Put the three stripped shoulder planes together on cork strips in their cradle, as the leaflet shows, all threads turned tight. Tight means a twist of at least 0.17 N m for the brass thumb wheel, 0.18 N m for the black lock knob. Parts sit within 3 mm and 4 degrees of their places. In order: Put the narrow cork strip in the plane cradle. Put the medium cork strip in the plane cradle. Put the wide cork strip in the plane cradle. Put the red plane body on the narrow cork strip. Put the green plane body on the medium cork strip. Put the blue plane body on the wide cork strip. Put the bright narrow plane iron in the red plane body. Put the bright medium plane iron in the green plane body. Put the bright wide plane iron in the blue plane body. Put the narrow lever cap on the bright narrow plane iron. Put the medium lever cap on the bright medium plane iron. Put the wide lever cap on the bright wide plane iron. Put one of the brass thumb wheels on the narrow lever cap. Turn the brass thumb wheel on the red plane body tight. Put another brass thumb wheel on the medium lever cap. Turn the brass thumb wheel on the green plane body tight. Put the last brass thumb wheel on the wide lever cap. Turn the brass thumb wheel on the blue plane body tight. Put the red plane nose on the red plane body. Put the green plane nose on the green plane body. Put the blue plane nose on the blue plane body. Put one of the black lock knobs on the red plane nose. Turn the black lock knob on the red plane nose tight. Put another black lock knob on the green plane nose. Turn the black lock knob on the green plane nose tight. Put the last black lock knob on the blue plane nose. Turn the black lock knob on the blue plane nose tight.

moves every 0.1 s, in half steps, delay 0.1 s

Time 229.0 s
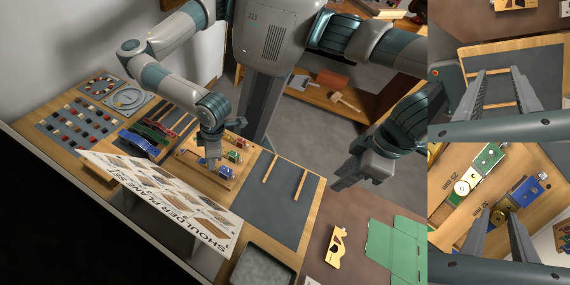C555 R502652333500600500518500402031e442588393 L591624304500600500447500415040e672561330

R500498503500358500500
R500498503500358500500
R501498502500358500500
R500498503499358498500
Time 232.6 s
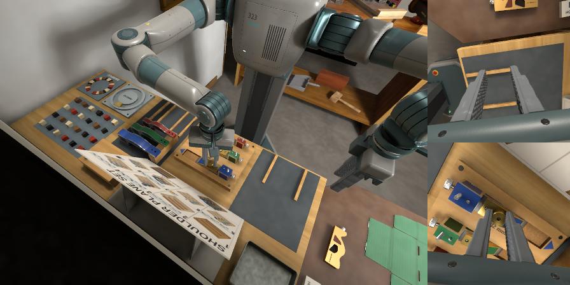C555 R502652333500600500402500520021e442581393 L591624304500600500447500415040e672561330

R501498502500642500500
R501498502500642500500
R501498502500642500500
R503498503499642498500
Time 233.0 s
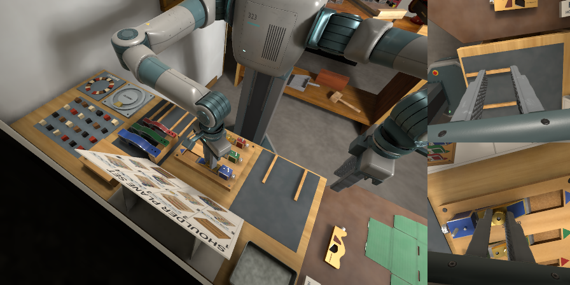C555 R502652333500600500450499587021e442581392 L590624304500600500447500415040e672561330

R503498503499642498500
R503498503499642498500
R501498502500642500500
R503498500500642500500
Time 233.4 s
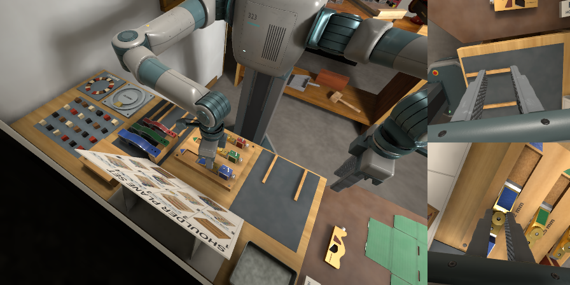C555 R502652333500600500532500595021e441582393 L590624304500600500447500415040e672561330

R503498500500642500500
R503498500497642500500
R503498500497642500500
R503498500497642500500
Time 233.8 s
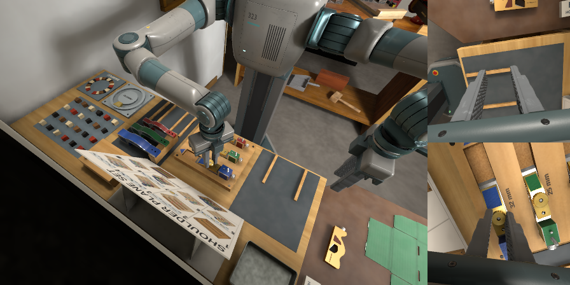C555 R502652333500600501592500539021e442584393 L590624304500600500447500415040e672561330

R502498499500642500500
R500498500500642500500
R500498500498642501500
R501498502498642501500
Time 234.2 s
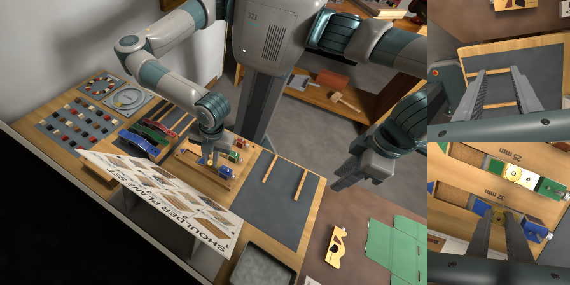C555 R502652333500600501590500457021e442586393 L591624304500600500447500415040e672561330

R500498500498642501500
R500498500500642500500
R501498502500642500500
R501498502500642500500
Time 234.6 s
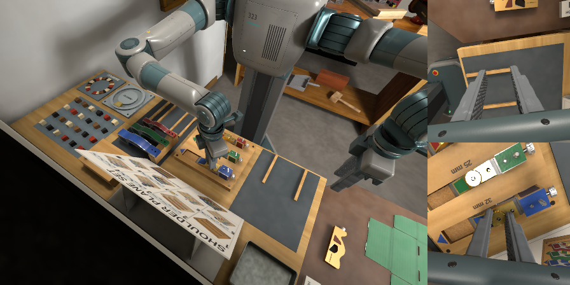C555 R502652333500600500528500404021e442588393 L591624304500600500447500415040e672561330

R501498502500634500500
R500498503500594500500
R500498503500550500500
hold
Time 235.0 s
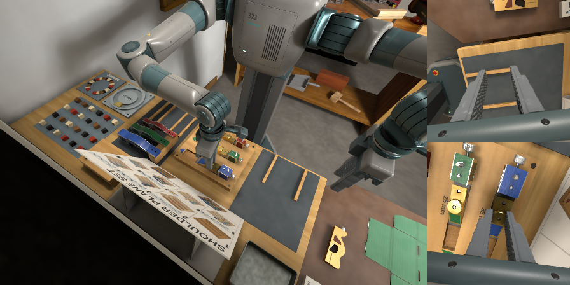C555 R502652333500600500460500409021e442590393 L591624304500600500447500415040e672561330

hold
hold
R500498503500500500510
hold
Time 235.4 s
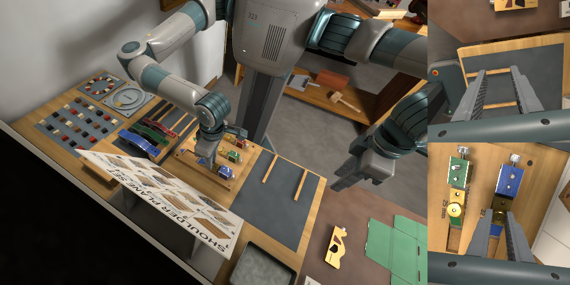C555 R502652333500600500456500410021e442590393 L591624304500600500447500415040e672561330

hold
hold
R500498503500492500500
R500498503500454500500
R500498503500408500500
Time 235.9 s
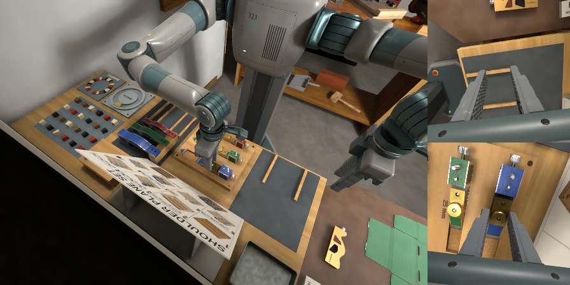C555 R502652333500600500457500410031e442590393 L591624304500600500447500415040e672561330

R500498503500374500500
R498498501499362498500
R500498503499358498500
R500498503499358498500
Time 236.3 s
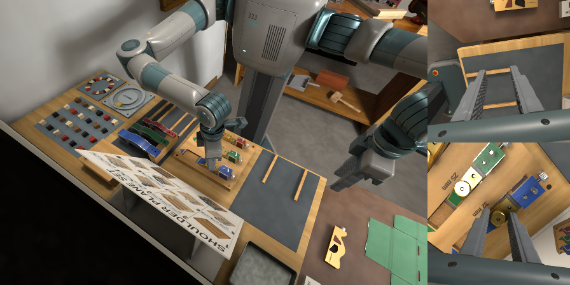C555 R502652333500600500518500402031e442589393 L591624304500600500447500415040e672561330

R500498503498358501500
R500498503498358501500
R500498503500358500500
R500498503500358500500
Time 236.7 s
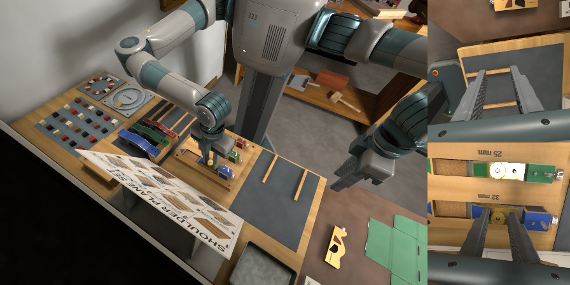C555 R502652333500600500586500448031e442586393 L591624304500600500447500415040e672561330

R498496501499358498500
R500498503499358498500
R498498504500358500500
R500498503500358500500
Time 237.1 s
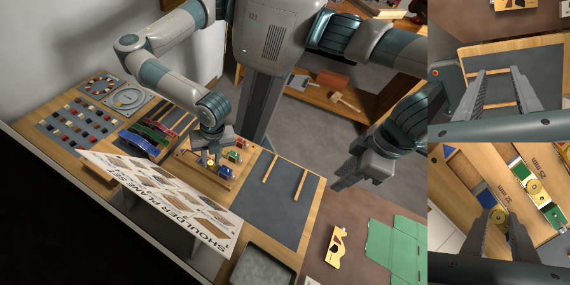C555 R502652333500600500595500530031e442585393 L591624304500600500447500415040e672561330

R500498503500358500500
R500498503500358500500
R500498503500358500500
R500498503500358500500
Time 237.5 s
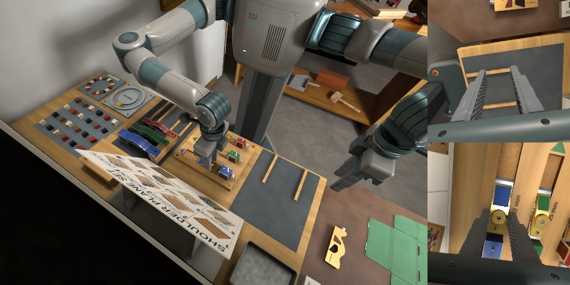C555 R502652333500600500541500591031e442583393 L591624304500600500447500415040e672561330

R500498503500360500500
R500498503500360500500
R500498503500358500500
R500498503500358500500
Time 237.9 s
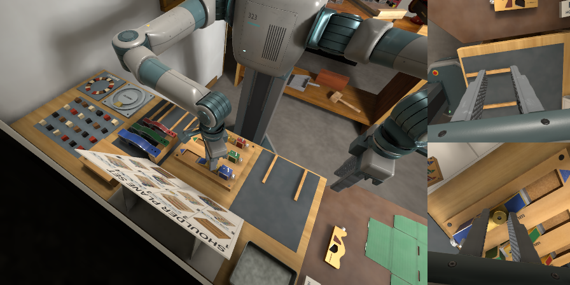C555 R502652333500600500459500591031e442582393 L591624304500600500447500415040e672561330

R500498503500358500500
R500498503500358500500
R498498504500358500500
R498498504500366500500
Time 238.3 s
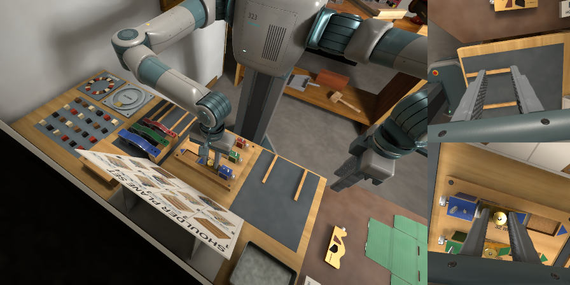C555 R502652333500600500405500530031e442581392 L591624304500600500447500415040e672561330

R498498504500406500500
R500498503500450500500
hold
hold
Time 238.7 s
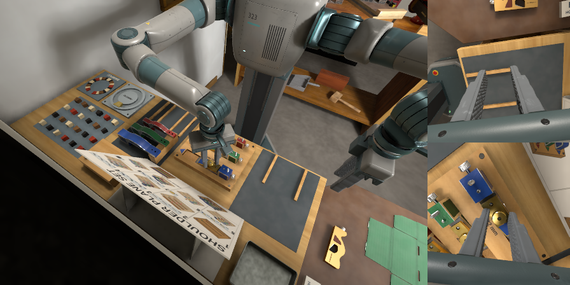C555 R502652333500600500405500469031e441580393 L591624304500600500447500415040e672561330

hold
R498498501500500500469
hold
hold
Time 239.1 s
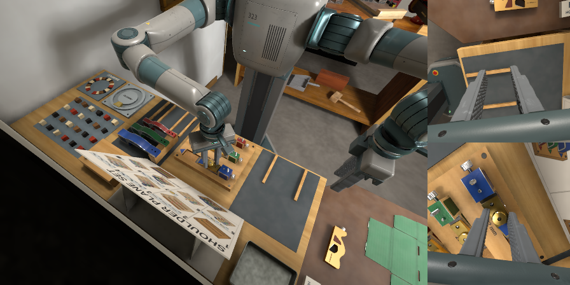C555 R502652333500600500405500467022e442580392 L591624304500600500447500415040e672561330

hold
R500498503500508500500
R500498503500548500500
R500498503500592500500
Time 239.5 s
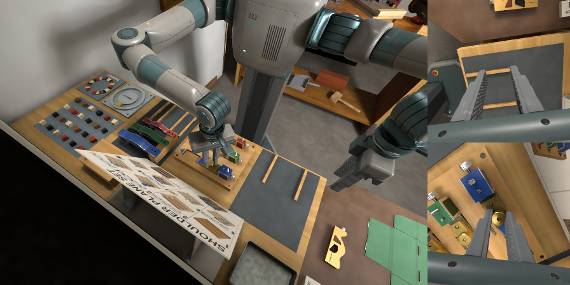C555 R502652333500600500405500470021e442580392 L591624304500600500447500415040e672561330

R500498503498626501500
R500498503500638500500
R501498502500642500500
R501498502500642500500
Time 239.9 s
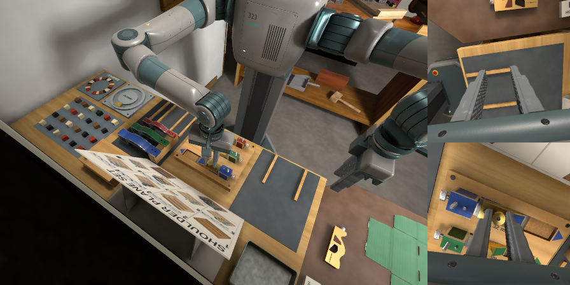C555 R502652333500600500408500540021e441581393 L591624304500600500447500415040e672561330

R503498503500642500500
R503498503500642500500
R503498503500642500500
R503498503500642500500
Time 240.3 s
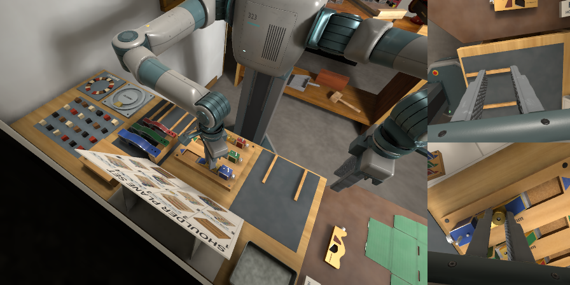C555 R502652333500600500469500595021e441582393 L590624304500600500447500415040e672561330

R503498503500642500500
R501498502500642500500e503502497
R503498500500642500500
R503498500500642500500
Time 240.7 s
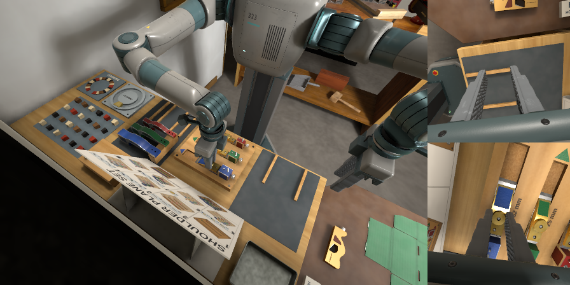C555 R502652333500600501551500586021e442583393 L591624304500600500447500415040e672561330

R503498500498642501500
R503498500497642500500
R503498500497642500500
R501498502497642500500
